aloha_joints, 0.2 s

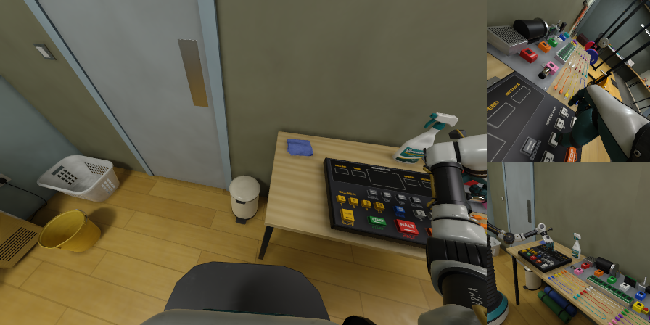R joints 34 47 63 -2 -93 74, 407 -710 168, -1 -9 -100, -17 -98 9, 41, tips 15 8 124, 15 84 125, 6 44 74, -10 40 66, -21 39 60. Torso joints 399. Base. Camera 76 -1 649, 66 4 -75, 5 -100 0
[0.587, 0.824, 1.105, -0.040, -1.626, 1.288, 0.43, 0.015, 0.008, 0.124, 0.015, 0.084, 0.125, 0.006, 0.044, 0.074, -0.010, 0.040, 0.066, -0.021, 0.039, 0.060, 0.399, 0.000, 0.000, 0.000]

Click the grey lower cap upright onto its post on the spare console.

[0.604, 0.905, 1.150, 0.025, -1.683, 1.240, 0.41, 0.015, 0.009, 0.124, 0.015, 0.084, 0.125, 0.006, 0.044, 0.074, -0.010, 0.040, 0.066, -0.021, 0.039, 0.059, 0.399, 0.000, 0.000, 0.000]
